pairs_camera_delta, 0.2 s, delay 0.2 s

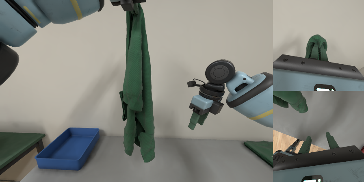R 234 127 411, -11 90 42, 85 -13 50, 51. L -8 -316 408, 21 -16 96, 98 5 -21, 5. Base. Head 3 14. Camera 683, 0 -97 -25

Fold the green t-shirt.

R: position x=-1 y=+0 z=+0 | L: position x=-1 y=+0 z=+0 rotation rx=+0.1 ry=+0.1 rz=-0.1 grip=-2 | base forward=+0 left=-55 turn_left=+0.1
